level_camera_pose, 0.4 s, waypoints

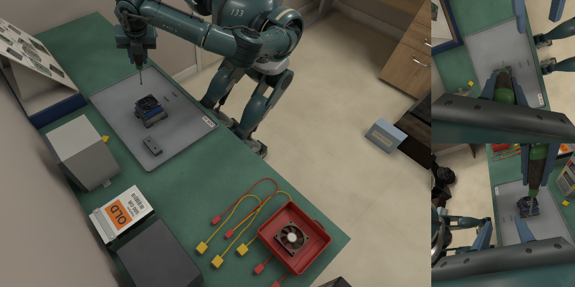R -243 548 845, 46 71 -54, -76 -1 -65, 48. L -253 544 717, -20 96 21, 97 16 18, 29. Base. Camera 778, -1 82 58, 100 1 0
R439637461546571446424499435048 L437636429480596521597516518029 B500500500

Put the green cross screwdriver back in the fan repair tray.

L448642439464584541554483582000
